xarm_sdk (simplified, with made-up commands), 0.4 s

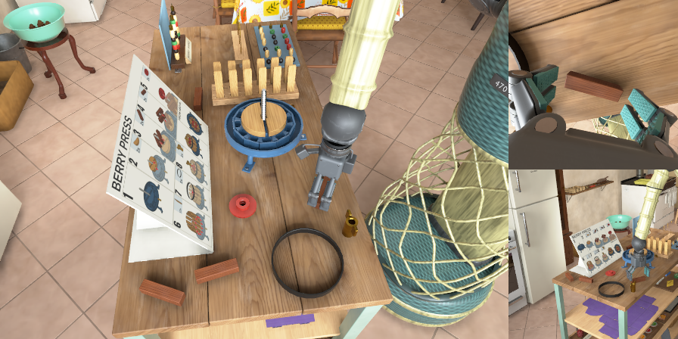R 586 -16 33, 1 0 -100, -68 -74 -1, 110. Base. Camera 909 414 726, -19 -61 -77, -95 32 -1
arm.set_servo_cartesian([586.4, -16.2, 32.9, -179.6, -0.6, -42.5])
arm.set_gripper_position(833)
base.move(0.0, 0.0, 0.0)

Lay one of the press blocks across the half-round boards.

arm.set_servo_cartesian([586.8, -19.1, 18.4, -179.6, -0.5, -42.5])
base.move(0.1, 0.0, 0.0)
